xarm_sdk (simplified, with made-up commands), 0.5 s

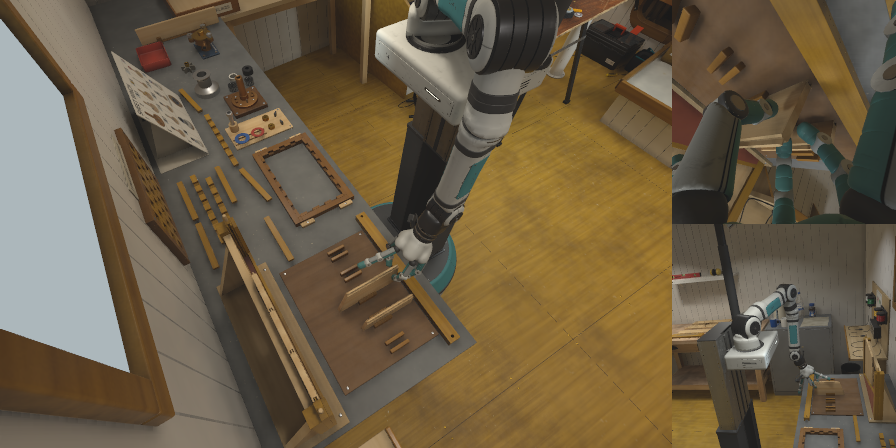R 348 319 79, 45 -1 -89, 0 100 -1, 30, tips 0 -23 146, 113 -36 129, 13 18 147, -14 19 147, -113 -37 129. Base. Camera 688 614 993, -25 -48 -84, -86 51 -3
arm.set_servo_cartesian([347.7, 319.2, 79.1, -179.4, 26.9, -179.6])
arm.set_gripper_position(161)
arm.move_thumb(0.0, -23.4, 146.3)
arm.move_index(112.8, -36.5, 129.0)
arm.move_middle(13.2, 18.2, 146.9)
arm.move_ring(-13.6, 18.8, 146.8)
arm.move_little(-112.8, -36.6, 129.3)
base.move(0.0, 0.0, 0.0)

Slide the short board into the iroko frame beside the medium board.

arm.set_servo_cartesian([348.7, 319.1, 71.1, -179.6, 27.0, -179.7])
arm.set_gripper_position(62)
arm.move_thumb(0.0, -14.2, 146.9)
arm.move_index(112.3, -36.7, 129.5)
arm.move_middle(6.7, 9.6, 147.1)
arm.move_ring(-8.1, 10.4, 146.9)
arm.move_little(-112.8, -36.6, 129.5)
base.move(0.0, 0.1, 0.0)
